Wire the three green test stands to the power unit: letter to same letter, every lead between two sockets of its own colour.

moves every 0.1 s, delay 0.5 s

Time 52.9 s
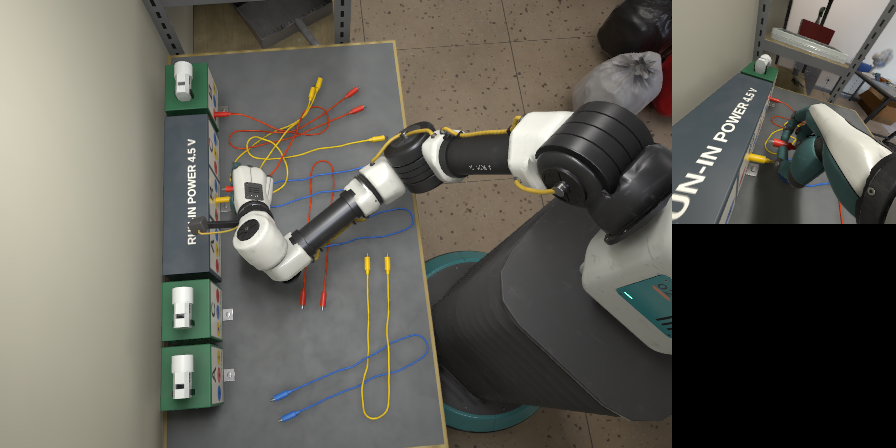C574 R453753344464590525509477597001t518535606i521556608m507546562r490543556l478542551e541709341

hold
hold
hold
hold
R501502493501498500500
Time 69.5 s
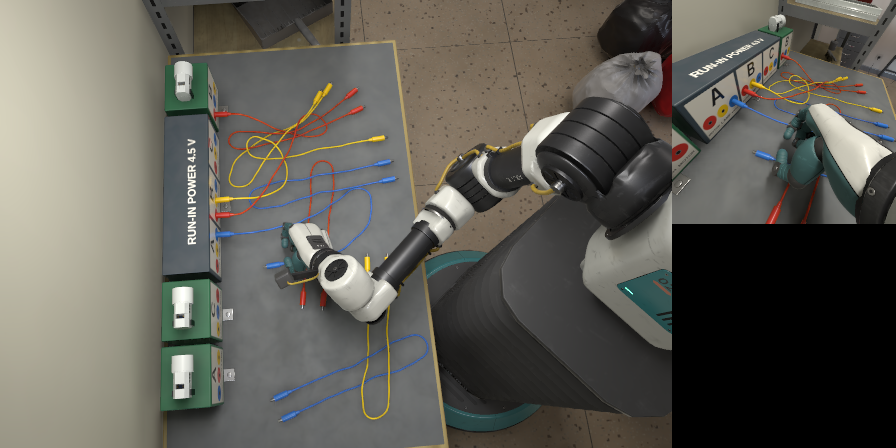C574 R479762310454588492483500599008t518530606i518564608m506543574r490540566l479539559e571721335

R495503498
R489507497
R484512496
R484514496
R488515497
R494513498
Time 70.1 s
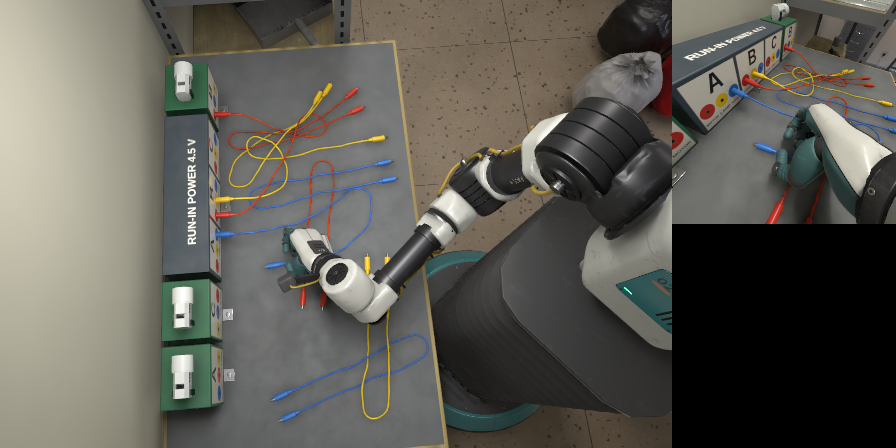C574 R478766310454588492483500599008t518530606i518564608m506543574r490540566l479539559e571721334

R498510499
R500507499
R500503499
hold
hold
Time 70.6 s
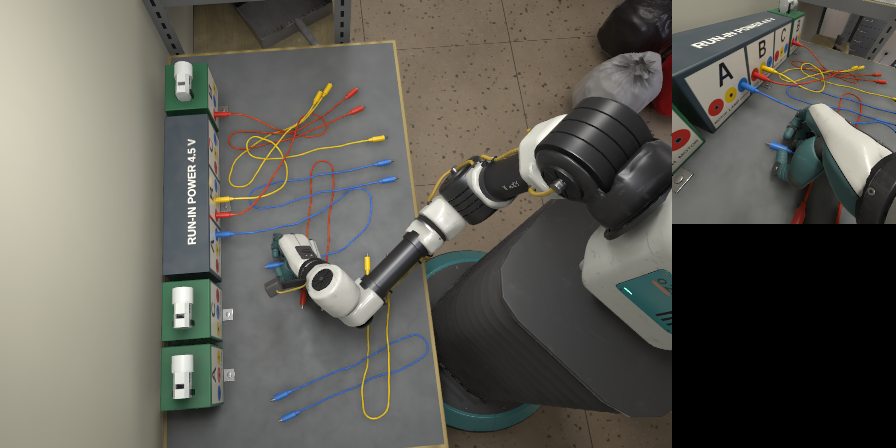C574 R471772309454588492483500599008t518530606i518564608m506543574r490540566l479539559e566722329

Ri499500500
Rt500504501i500495501
hold
Rt500504500
Ri501495500
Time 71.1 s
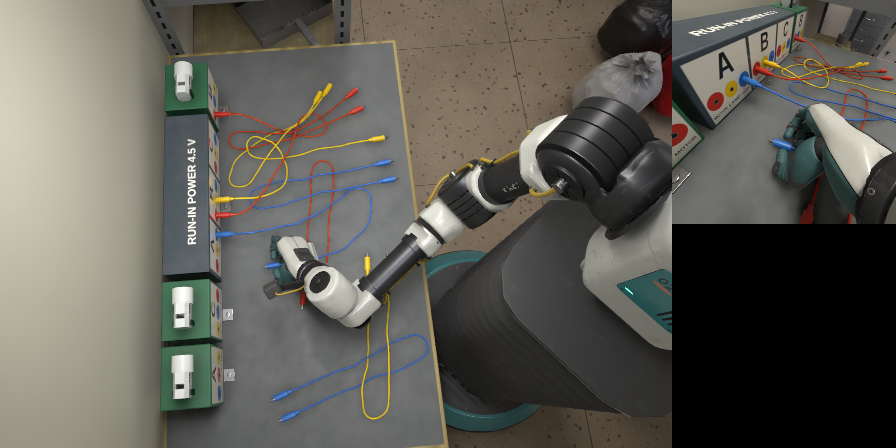C574 R471775308453588492483500599008t518531606i518564607m506543574r490540566l479539559e565722328

Rt499502500i500495500
Rt500501498i501496498
Rt501512493i502488492m500500497r500500498l500500498
Rt503521486i505480485r500500497
R501496499t503525484i505478484m500500497l501500497
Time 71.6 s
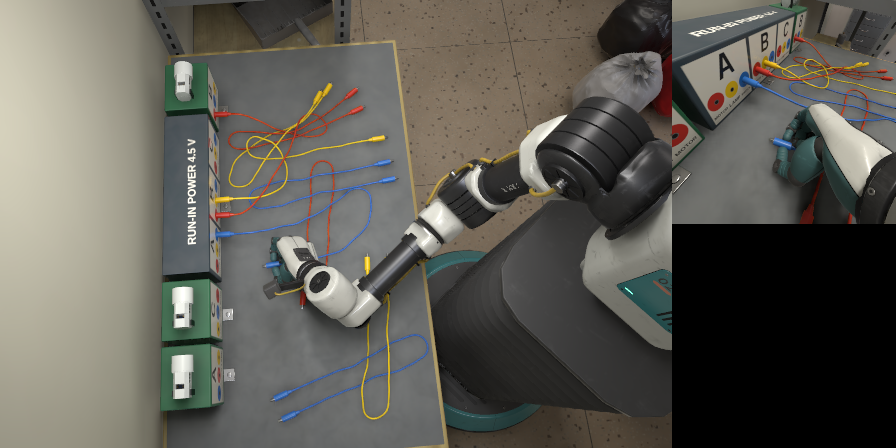C574 R471775309453588492483500599002t518534606i518559608m506543574r490540566l479539559e565722328

R501487499m500500497r500500497
R501475499t503523485m500500497r500500497l501501498
R501464499t502519488i504481487m500500497l501501498
R499459492499501499500t502515491i503485490m500500497r500500497l500500498
R497457479498501498500t501511493i502488493m500500497l500500498
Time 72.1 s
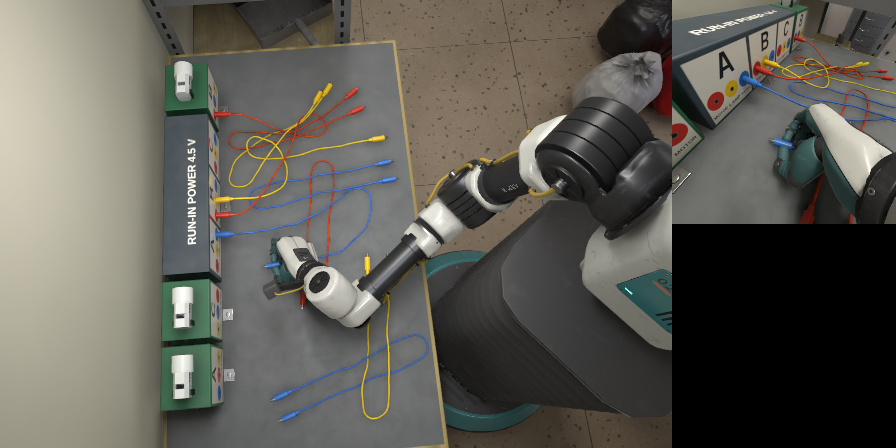C574 R471775308454588492483500599000t518536605i519556607m506543571r490540563l479539557e565722328

R494463464495502497500t502514491i503486491m500500497r500500497l500500498
R493474453494503496500t502513493i501487492m500500497l500501498
R491486447492503496500t502511493i499489493m500501498r499501498
R491493444492503496500m500501498l500501499
R491497444492503496500m500501499
